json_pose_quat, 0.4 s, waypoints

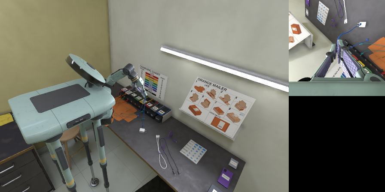R 558 -99 1162, 35 -44 -82, -42 71 -56, 2. Base. Camera -204 -777 1808, 63 56 -55, 70 -71 8
{"arm": {"position": [0.558, -0.099, 1.162], "rotation": [0.113, -0.264, 0.918, -0.274], "gripper": 0.002}, "base": [0.000, 0.000, 0.000]}

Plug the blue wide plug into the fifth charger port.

{"arm": {"position": [0.558, -0.014, 1.162], "rotation": [0.184, -0.207, 0.934, -0.225], "gripper": 0.000}}
